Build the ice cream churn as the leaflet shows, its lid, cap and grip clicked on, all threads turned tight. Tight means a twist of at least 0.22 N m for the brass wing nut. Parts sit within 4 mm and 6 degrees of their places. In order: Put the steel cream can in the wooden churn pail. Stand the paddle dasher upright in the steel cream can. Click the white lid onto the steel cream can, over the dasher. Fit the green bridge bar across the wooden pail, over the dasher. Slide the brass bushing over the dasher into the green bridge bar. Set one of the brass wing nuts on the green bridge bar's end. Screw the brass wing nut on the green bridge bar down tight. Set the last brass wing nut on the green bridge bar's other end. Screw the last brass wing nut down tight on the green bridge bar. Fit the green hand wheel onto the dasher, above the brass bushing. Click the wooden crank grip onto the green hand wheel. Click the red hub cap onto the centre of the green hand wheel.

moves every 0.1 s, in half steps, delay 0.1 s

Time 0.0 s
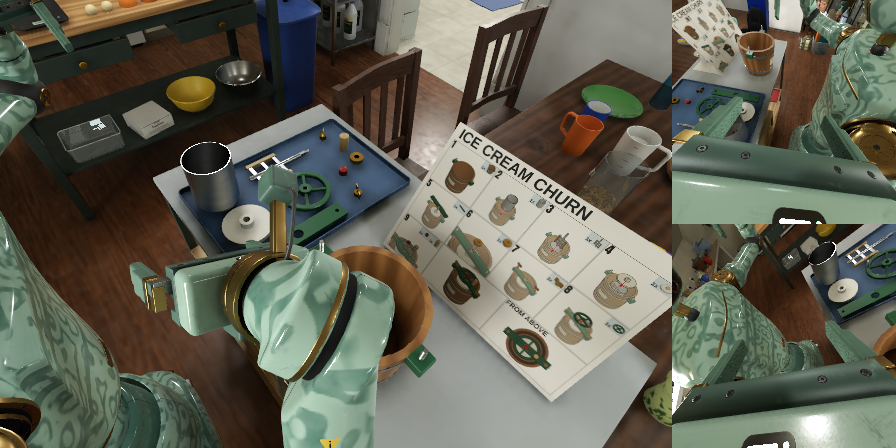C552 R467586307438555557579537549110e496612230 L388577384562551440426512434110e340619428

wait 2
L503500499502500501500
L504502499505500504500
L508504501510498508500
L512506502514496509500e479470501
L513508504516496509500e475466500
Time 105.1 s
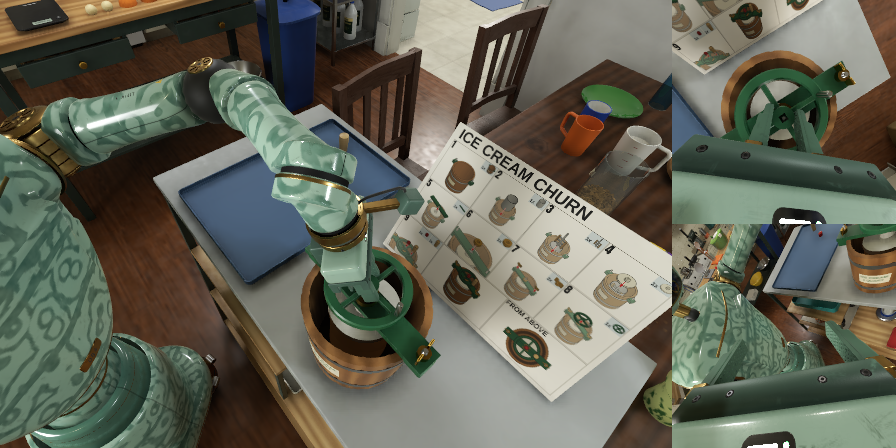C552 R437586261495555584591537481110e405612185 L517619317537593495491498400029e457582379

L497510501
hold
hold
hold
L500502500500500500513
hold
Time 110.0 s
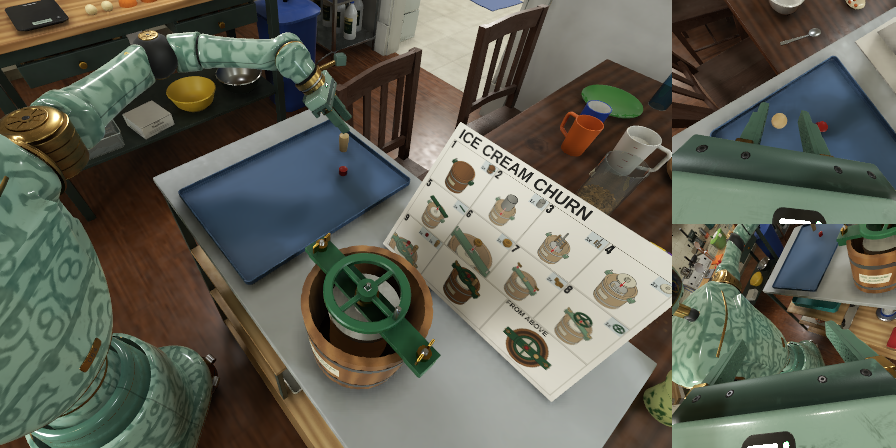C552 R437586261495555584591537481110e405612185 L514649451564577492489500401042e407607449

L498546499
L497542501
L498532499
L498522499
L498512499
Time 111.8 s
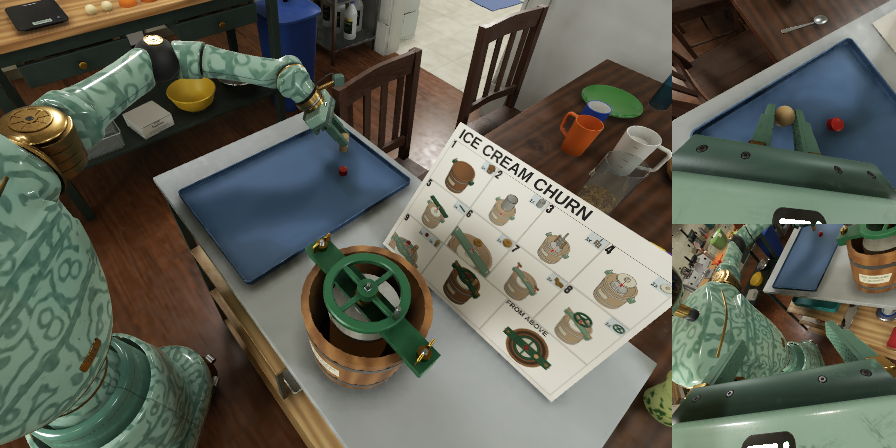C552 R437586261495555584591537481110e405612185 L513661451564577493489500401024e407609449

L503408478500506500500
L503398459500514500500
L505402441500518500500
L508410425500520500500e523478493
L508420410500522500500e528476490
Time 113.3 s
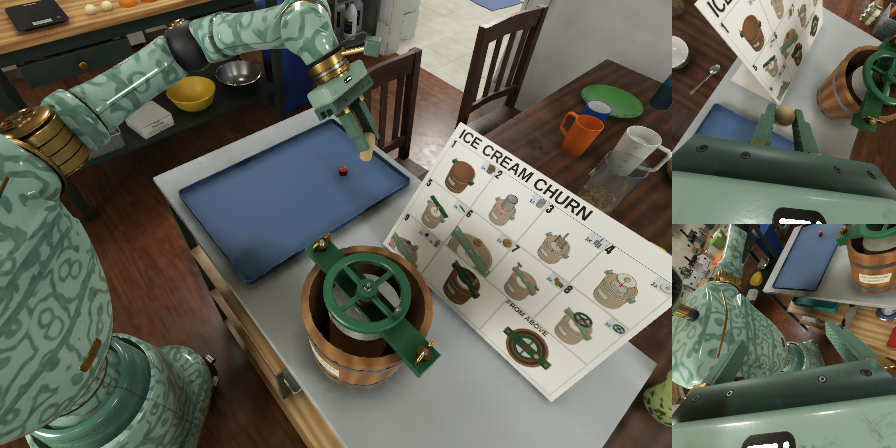C552 R437586261495555584591537481110e405612185 L520608381551577462441499419025e431594435

L506470384500520500500
L508474385498520499500
L508476385498522499500
L506480384501522498500
L506482384501520498500
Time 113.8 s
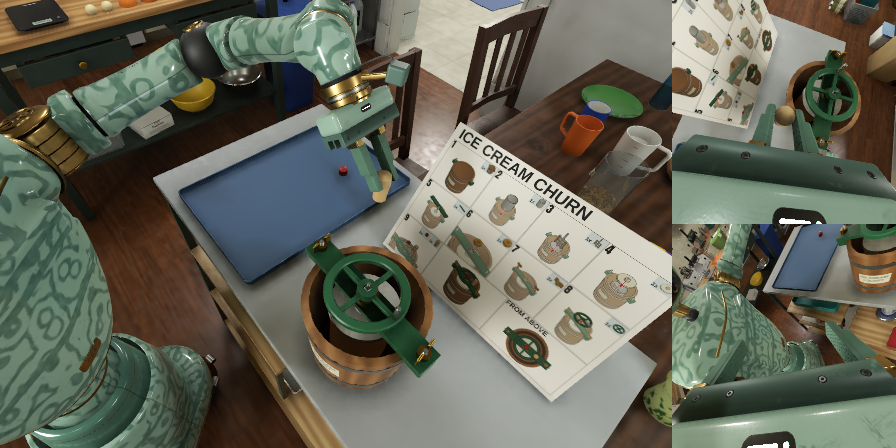C552 R437586261495555583591537481110e405612185 L522600348542577452426499433025e445587417

L506484384498520499500
L507488382498522499500
L506494384499524497500
L504502390499526497500
L502516415500522500500
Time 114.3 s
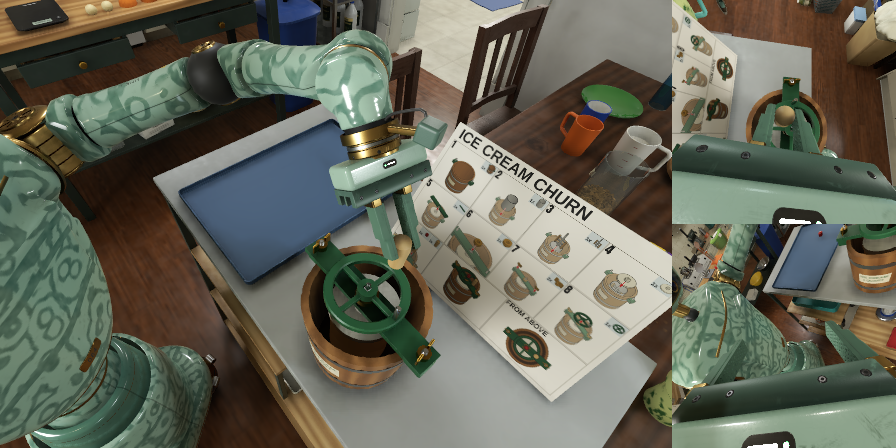C552 R437586261495555583591537481110e405612185 L525598316531577444413500451025e456583392

L502526442500514500500
L502518473
L500504494498502499500
hold
hold
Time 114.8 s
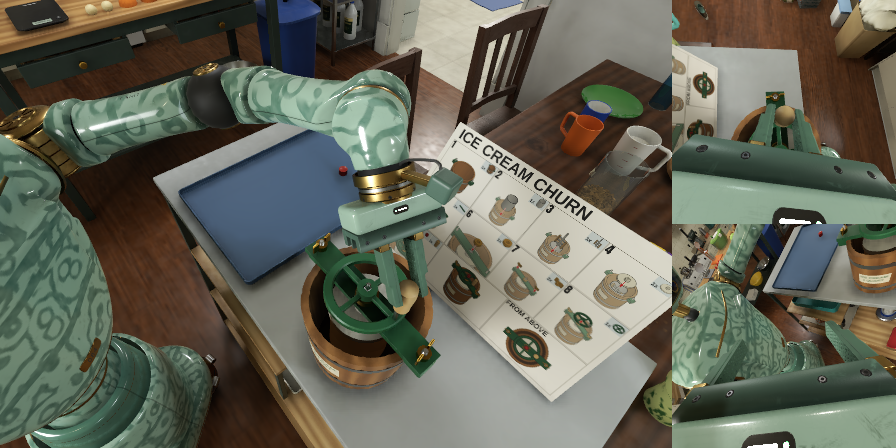C552 R437586261495555584591537481110e405612185 L525602305525577441409499459025e458585379

L499500502
hold
L499500504
hold
hold
hold
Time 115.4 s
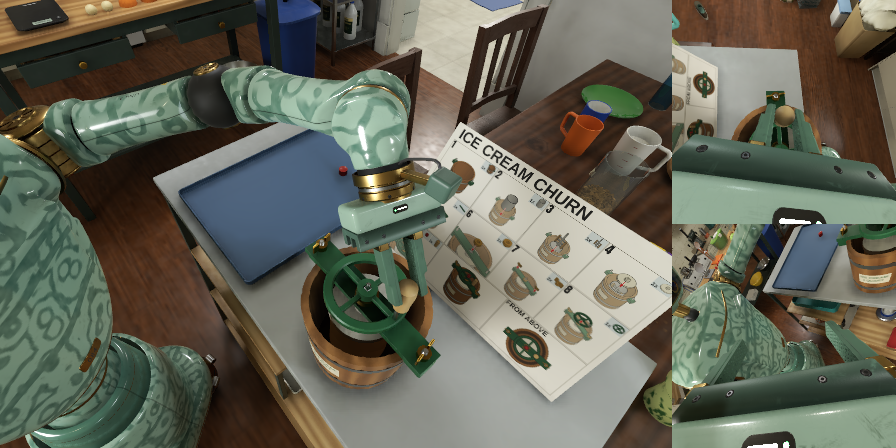C552 R437586261495555584591537481110e405612185 L525602305525577441409499459025e458585379

L497514503
L494528504
L497534503
L497532501
L498528499502500501500
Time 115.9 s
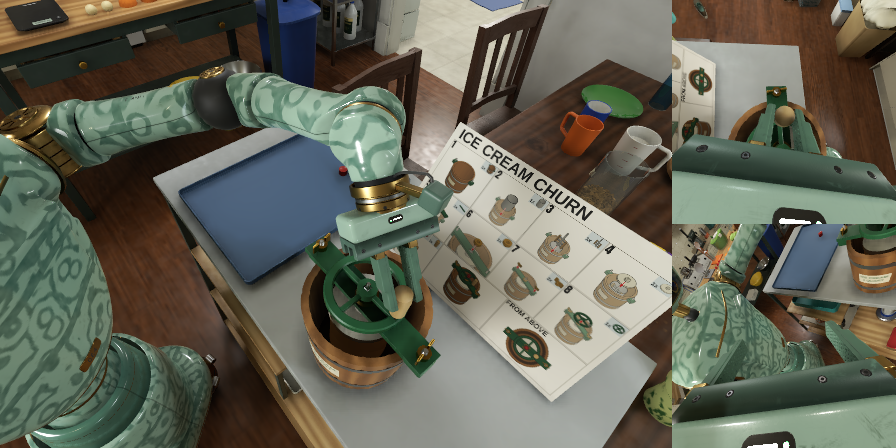C552 R437586261495555584591537481110e405612185 L525608306526577441409499459025e459588382

L501524498505500504500
L501520498510500508500
L501518496513500511500
L501520498513500511500
L499520502512500508500
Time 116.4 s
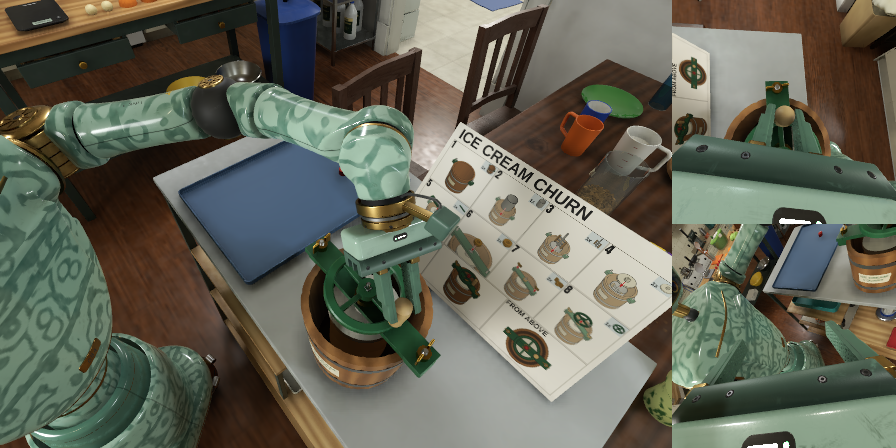C552 R437587261495555584591537481110e405612185 L526613304521582447409497459025e459588377

L499522502510500508500
L501526503508500507500
L501524504506500506500
hold
hold
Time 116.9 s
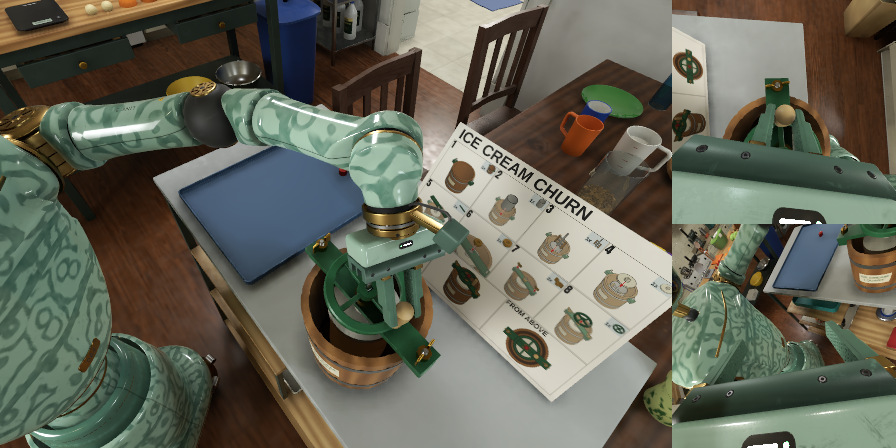C552 R437586261495555584591537481110e405612185 L526615304518585451409495460025e459587370

hold
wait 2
L498508506495500496500
L497496510487500489500
L496486511485500489500
L494482511487500489500
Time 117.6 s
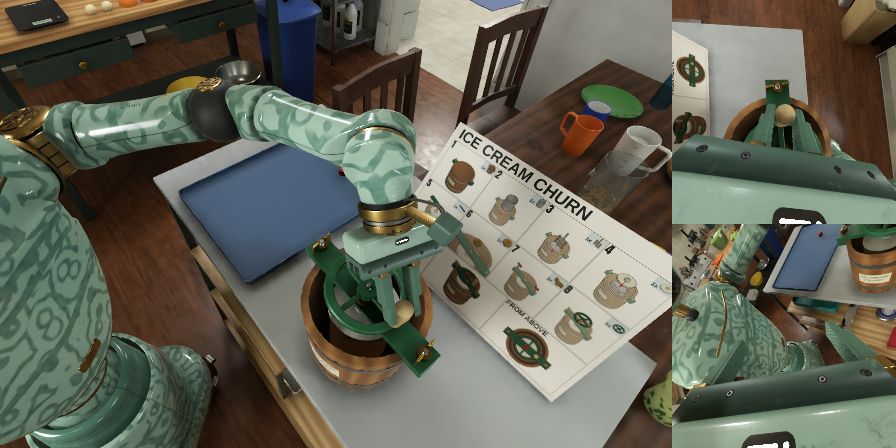C552 R437587261495555584591537481110e405612185 L526614304522581446409497459024e459589377

L494484506
L495492503497500497500
L498496499
hold
L500500500
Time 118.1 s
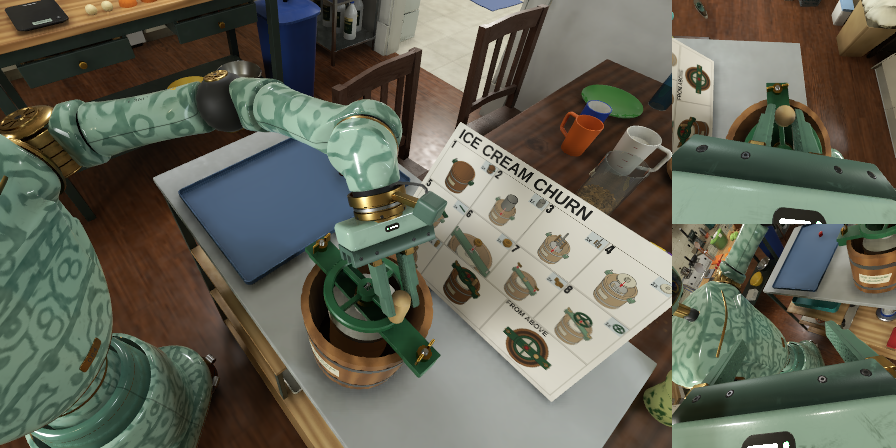C552 R437586261495555584591537481110e405612185 L525611306526577441409500459024e459590384

L500504500
L500508500500500500517
hold
L499502502
hold
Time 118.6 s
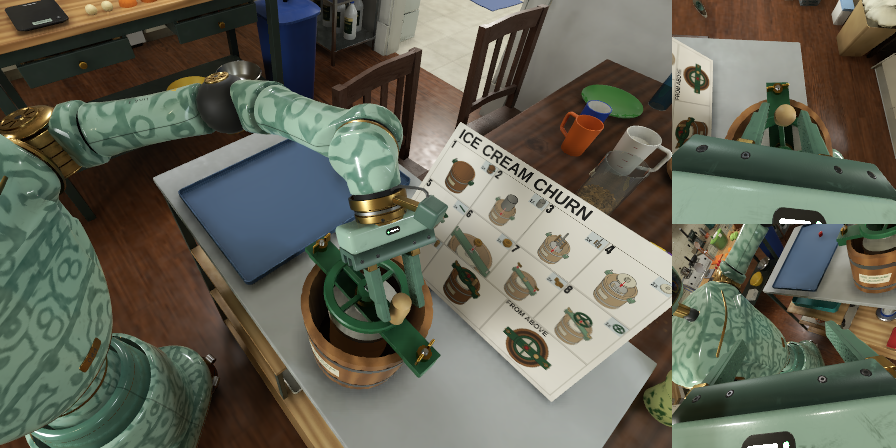C552 R437586261495555584591537481110e405612185 L525613305526577441409500459041e459591384

L497494501
L499470504
L498448512500496500500
L494452551500482500500
L493468594500470500500
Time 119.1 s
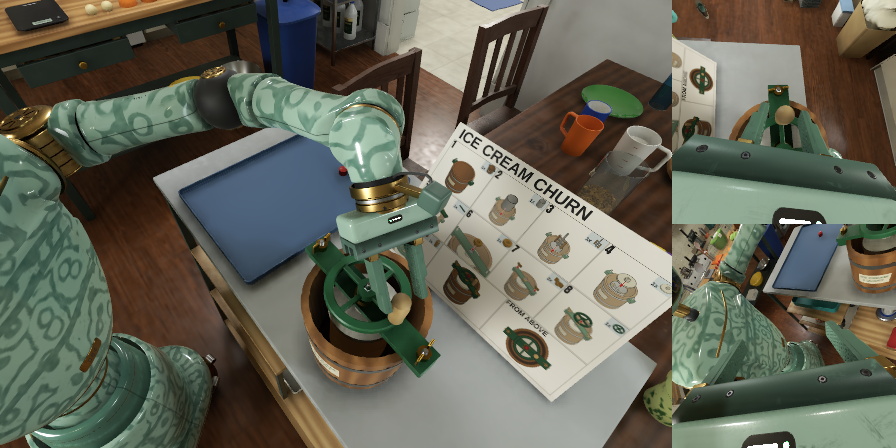C552 R437586261495555584591537481110e405612185 L525608306526576441409500459041e458588384

L491488617500468500500
L490504623500468500500
L488512620502472501500
L488516620501474503500
L488522622499474502500
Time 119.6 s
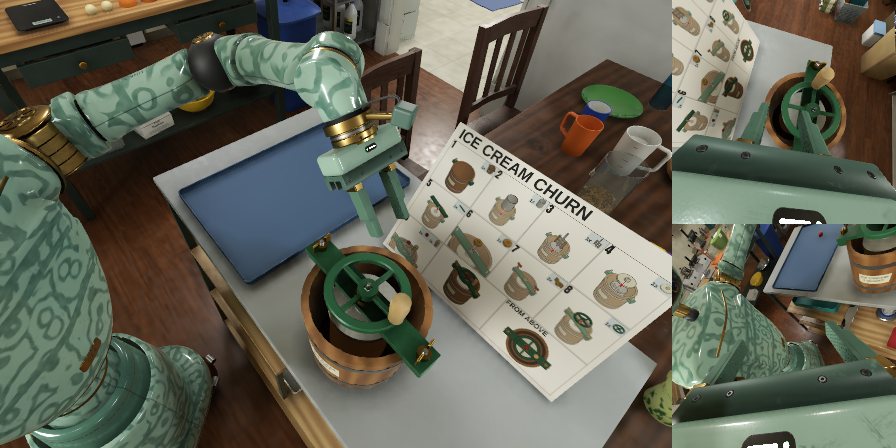C552 R437586261495555584591537481110e405612185 L523604337543576452425500434041e450587410

L488526622500474500500
L488528620502474501500
L489532618502472501500
L490536616502474501500
L488538616501474503500
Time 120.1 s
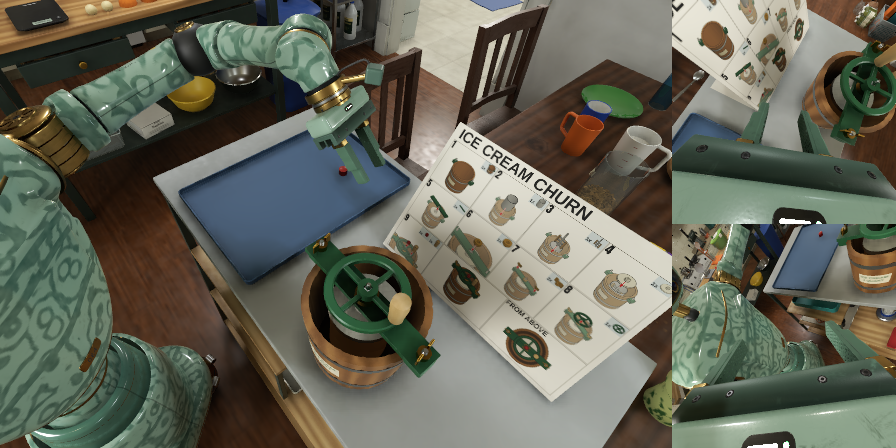C552 R437586261495555584591537481110e405612185 L519611371554576464445500417041e435594431

L488542616499474502500
L488544614500476500500
L488548610502476501500
L488554608502476501500
L488566601500476500500
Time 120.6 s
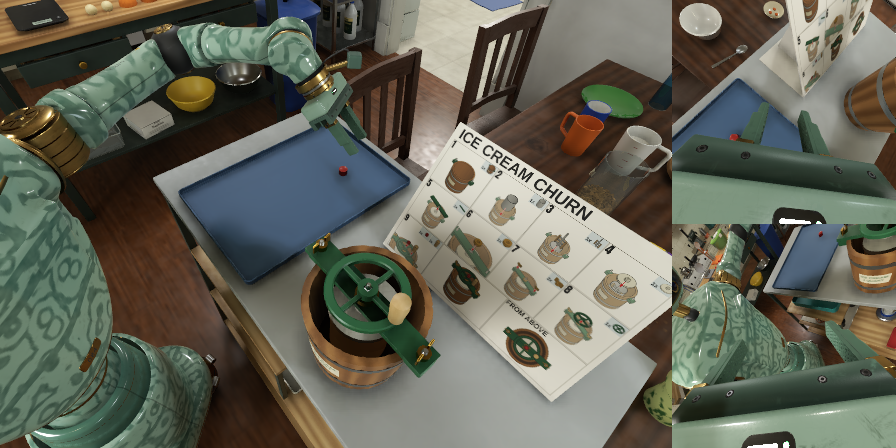C552 R437586261495555584591537481110e405612185 L516622400560577476464499407041e419601443

L489576593500476500500
L489588579502478501500
L493594561502482501500
L495586536500488500500
L497570516
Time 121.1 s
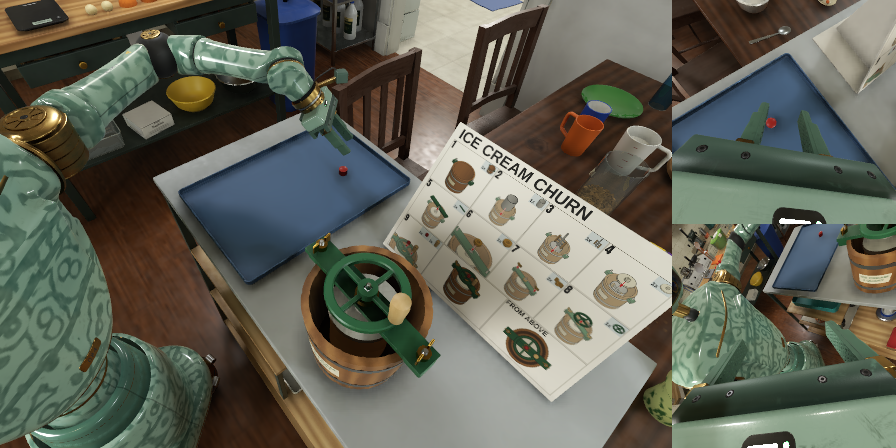C552 R437586261495555584591537481110e405612185 L513646426563577491487500401041e409606448

L496540505
hold
hold
hold
hold
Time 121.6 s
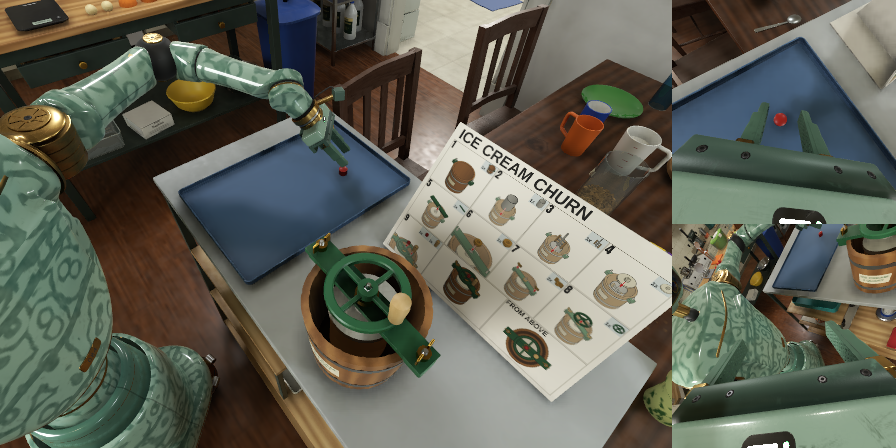C552 R437586261495555584591537481110e405612185 L513656428563577493489500401041e408608449

hold
L501498498
hold
L501498498
hold
L498498499
hold
L498514499
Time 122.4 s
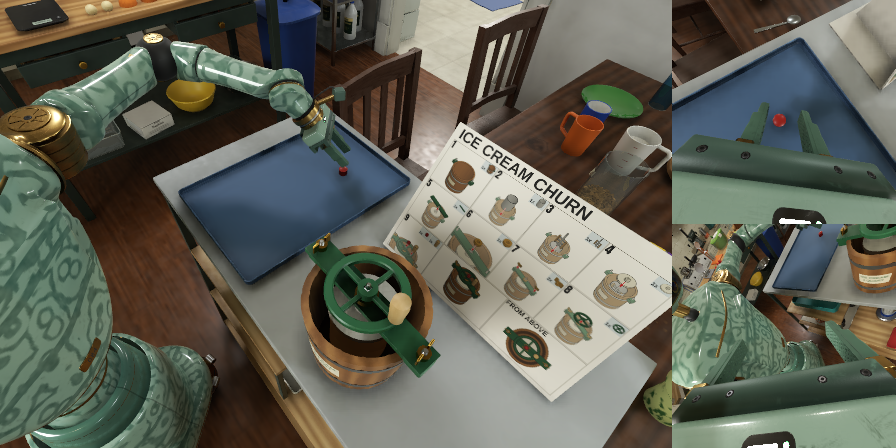C552 R437586261495555584591537481110e405612185 L513656428563577493489500401041e408608448

L500542500
L499554502
L499544502501500498500
L498528499
hold
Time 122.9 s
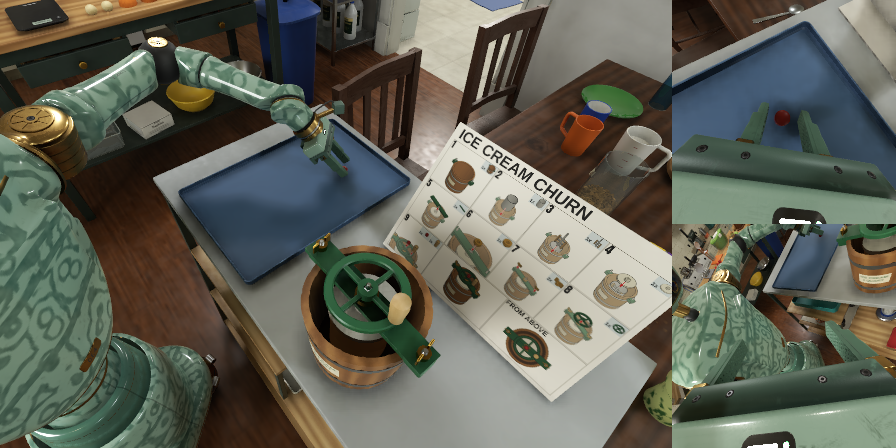C552 R437586261495555584591537481110e405612185 L513665428563577493489500401041e409610448

hold
L499498502
L499498502500500500460
L500498500500500500460
L498498499500500500464
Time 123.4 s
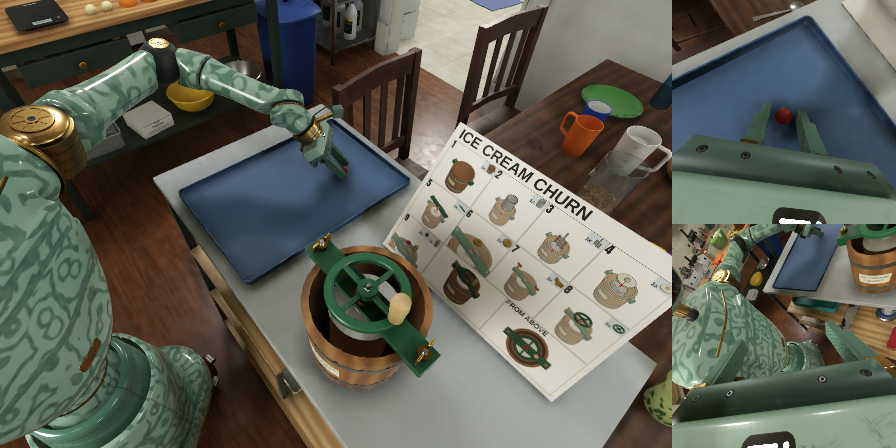C552 R437586261495555584591537481110e405612185 L513667428564577493489500401036e409610448

hold
hold
L500500500
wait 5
L501466498
L500428494500502500500
L500404479500510500500
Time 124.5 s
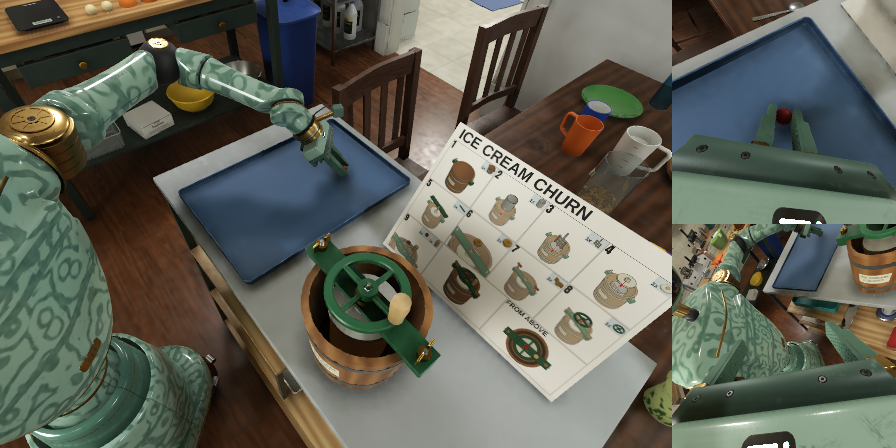C552 R437586261495555584591537481110e405612185 L513664428564576493489500401021e409610448

L502394461500516500500
L503396440500520500500
L503406421500524500500
L502418408500528500500
L504428398499528502500e545478479
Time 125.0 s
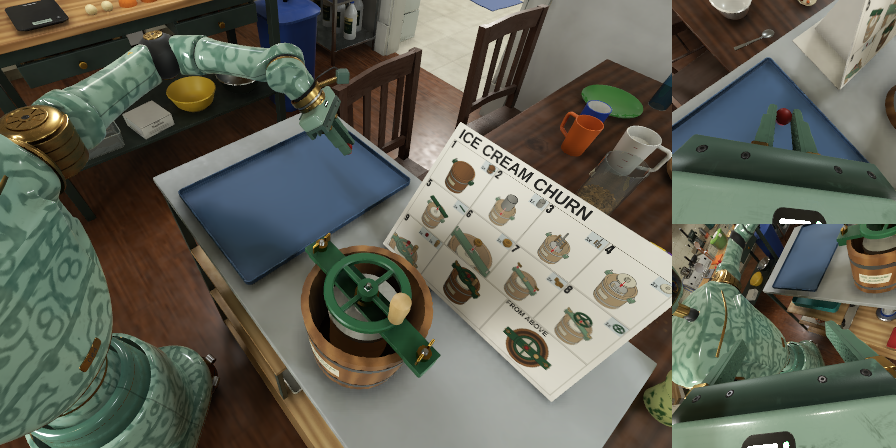C552 R437586261495555584591537481110e405612185 L514637415562576483473500404021e412606447

L505436392497526501500e550476474
L505442388498526499500
L503450385500528500500
L502452385500528500500
L500456382498528499500
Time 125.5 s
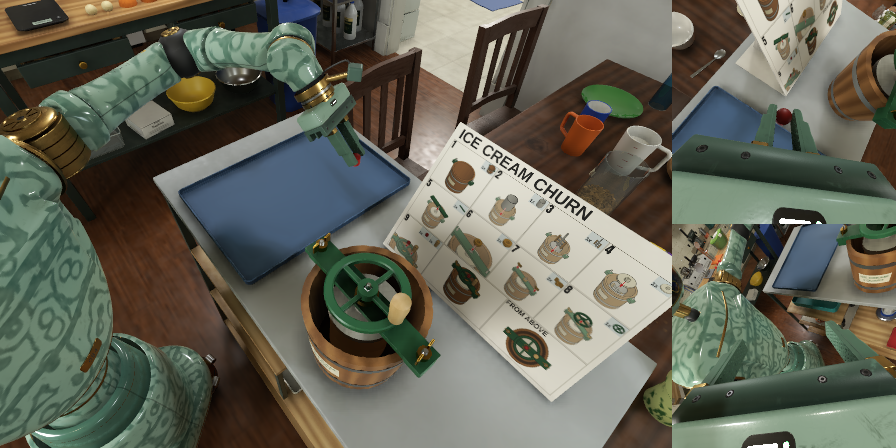C552 R437587261495555584591537481110e405612185 L515620385555577467449500414021e426600439

L501460380498530499500
L503466381498530499500
L501470380500528500500
L502474379501528498500
L502478379499530497500
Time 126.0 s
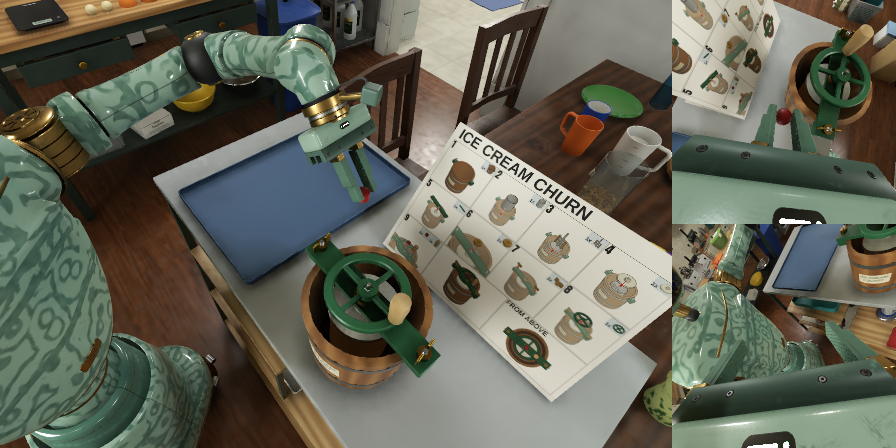C552 R437586261495555583591537481110e405612185 L516610351543577453427499431021e443594423

L501486380498532499500
L500496384498532499500
L499514407498526499500
L499528439498520499500
L499522472
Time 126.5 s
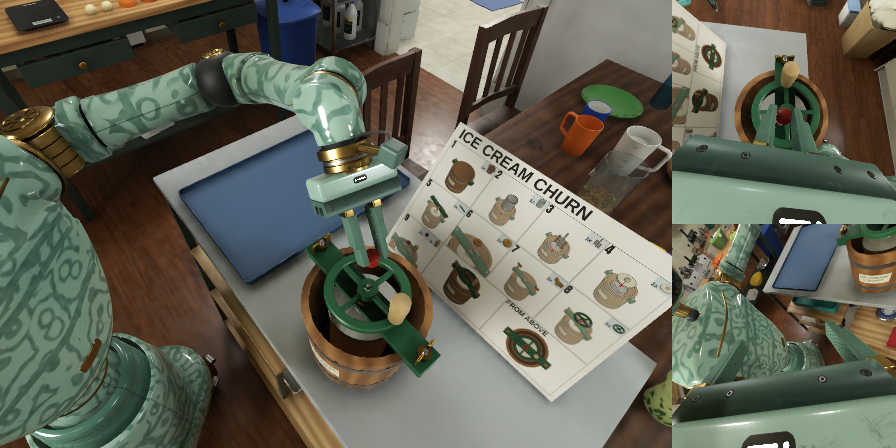C552 R437587261495555584591537481110e405612185 L517608320528577443411500455021e455592401

hold
L497500501500500500500
hold
L499502502
L499510504
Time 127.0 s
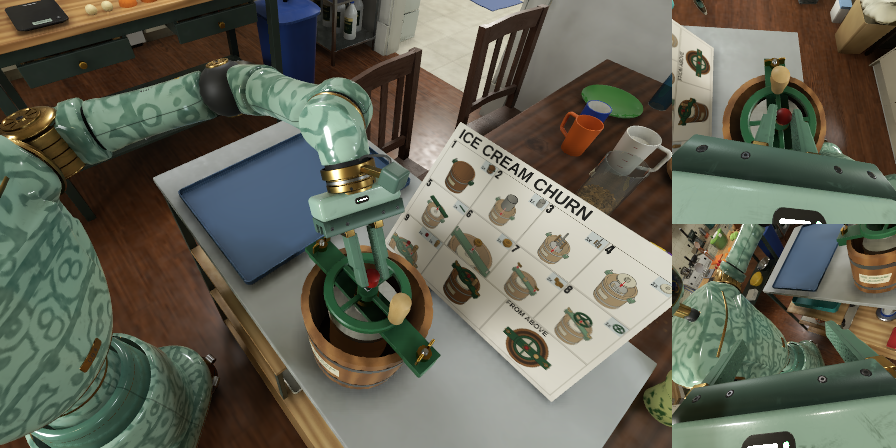C552 R437586261495555584591537481110e405612185 L517611316526576441409500459021e456593399

L495520503
L496524501
L498524499
L498522499
L500522500
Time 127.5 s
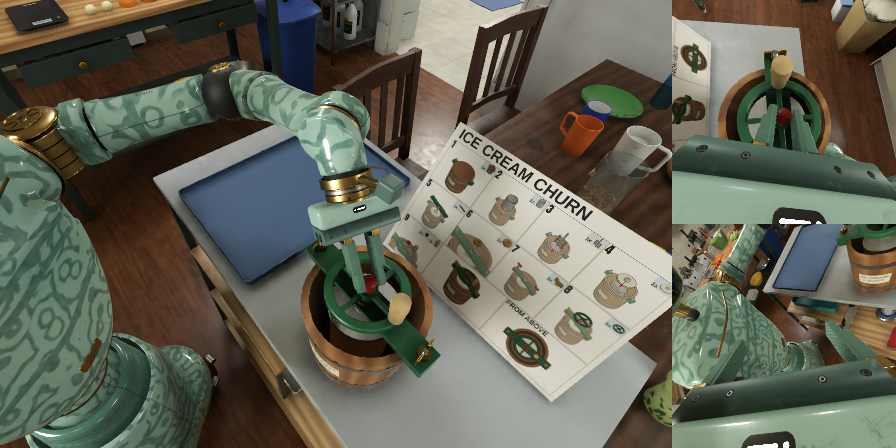C552 R437586261495555584591537481110e405612185 L516616316526576441409500459021e456596400

L500524500
hold
L502522501503500503500
hold
L503520499
L503506499
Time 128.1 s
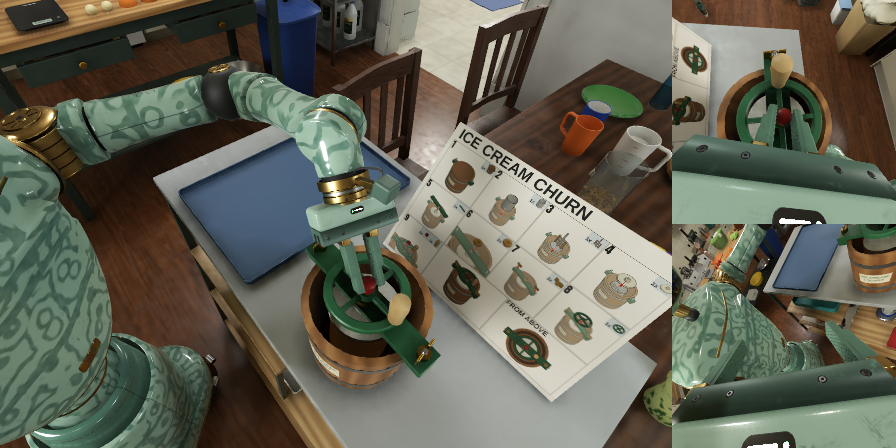C552 R437586261495555584591537481110e405612185 L516616316527575440409500459021e456597401

L504492499
L504490501
hold
L497494501
hold
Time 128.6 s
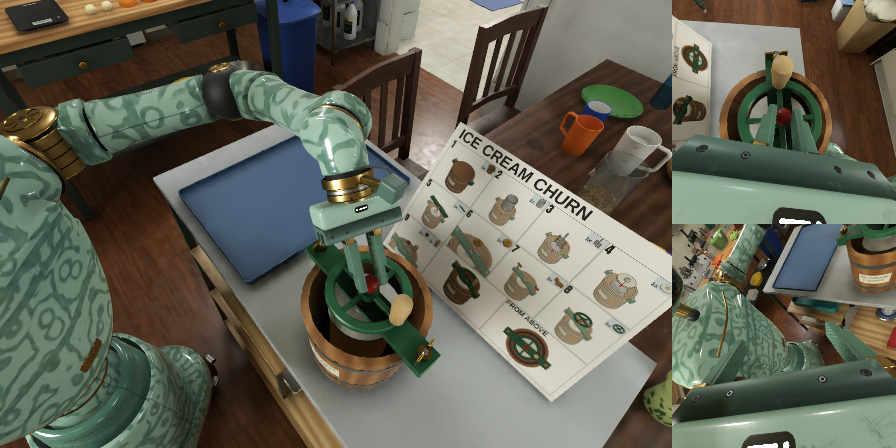C552 R437586261495555584591537481110e405612185 L517616316526577441409500459021e456596400

hold
hold
hold
L498502499
L498506499500500500517
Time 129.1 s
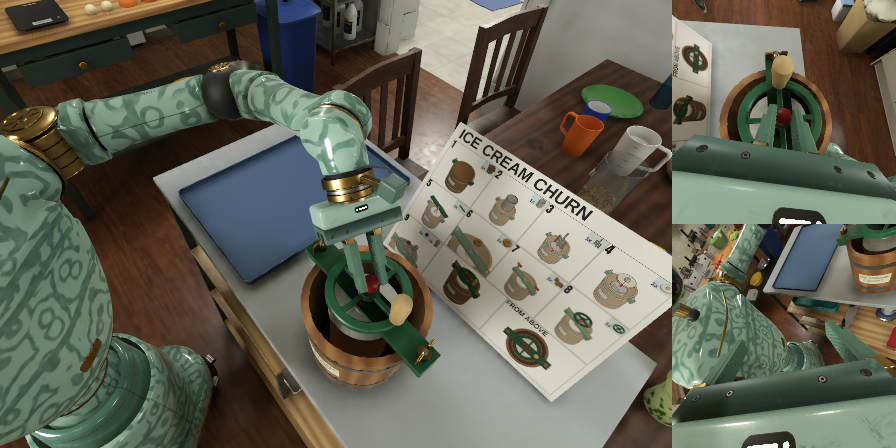C552 R437586261495555584591537481110e405612185 L517616316526577441409500459021e456596400

L497504501
L497502501
hold
L497496501
L493470502
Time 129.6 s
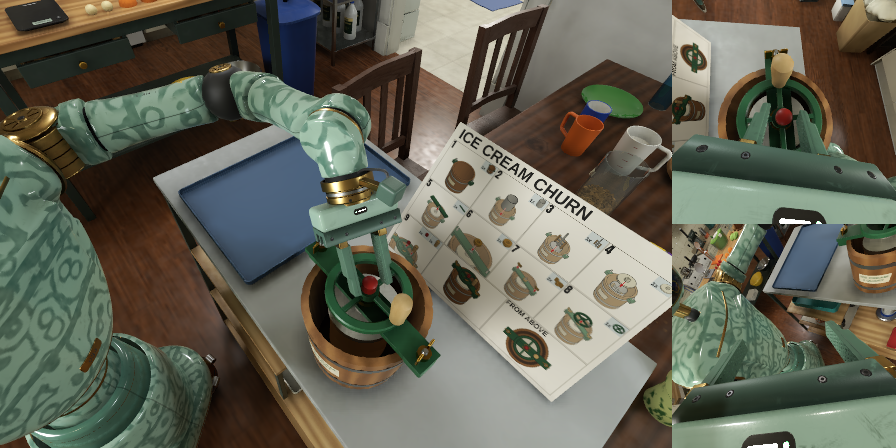C552 R437586261495555584591537481110e405612185 L517616316526577441409500459038e456596400

L486442506
L461432517
L436434528500500500540
L421444535500500500540e466470558
L415458535500500500540
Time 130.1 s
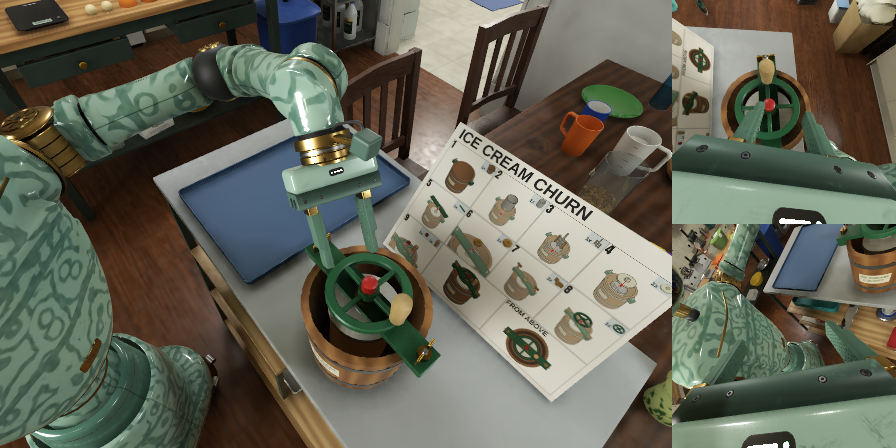C552 R437586261495555584591537481110e405612185 L506601320526576441409500459068e453589404

L425482530500500500532
L441502525
L468508515
hold
hold
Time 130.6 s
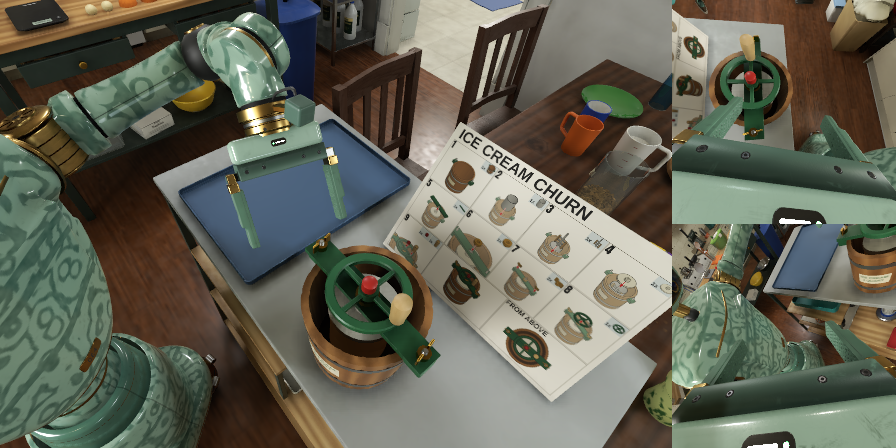C552 R437586261495555584591537481110e405612185 L491598327527576441409501459110e446588417

hold
L498500499
hold
hold
hold
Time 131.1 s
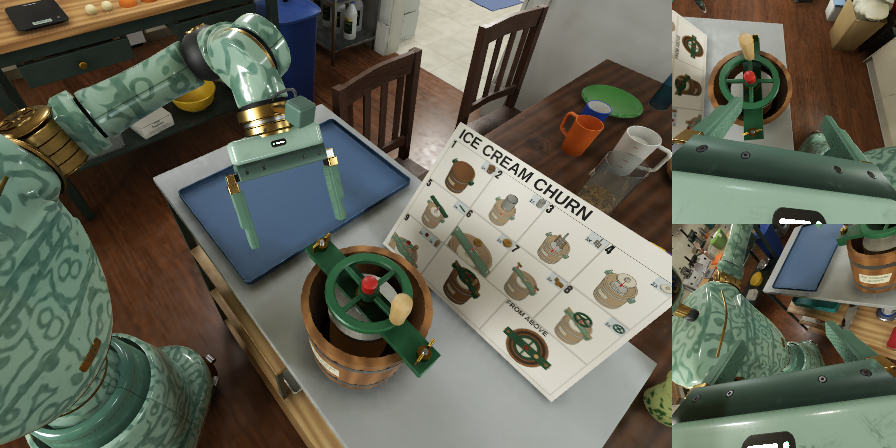C552 R437586261495555584591537481110e405612185 L491599327527576441409500459110e446588417

hold
hold
hold
hold
hold
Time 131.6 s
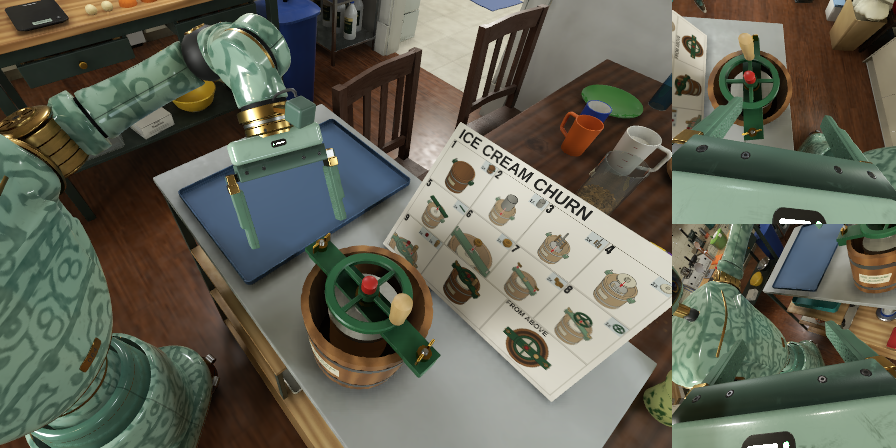C552 R437586261495555584591537481110e405612185 L491599327527576441409500459110e446588417

done
